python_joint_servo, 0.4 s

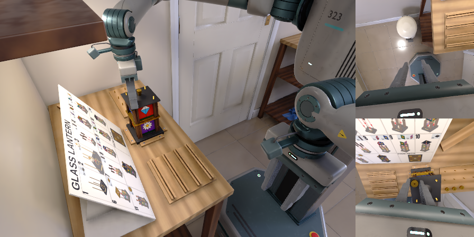R joints 96 53 -102 103 92 -82 60, 595 -331 189, -1 0 -100, -18 -98 0, 32. L joints 88 38 -94 138 85 -88 104, 407 141 178, 0 0 -100, 6 -100 0, 46. Torso joints 755. Base. Camera 719 265 630, -33 -67 -66, -90 45 -1
right.servo_j([1.681, 0.931, -1.781, 1.804, 1.611, -1.438, 1.048])
right.gripper.move(0.032)
left.servo_j([1.535, 0.662, -1.641, 2.402, 1.482, -1.534, 1.807])
left.gripper.move(0.046)
torso.move(0.755)
base.move(0.000, 0.000, 0.000)

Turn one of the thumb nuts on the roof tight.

right.servo_j([1.679, 0.933, -1.772, 1.804, 1.613, -1.444, 0.014])
left.servo_j([1.538, 0.662, -1.639, 2.402, 1.486, -1.535, 1.807])
torso.move(0.753)
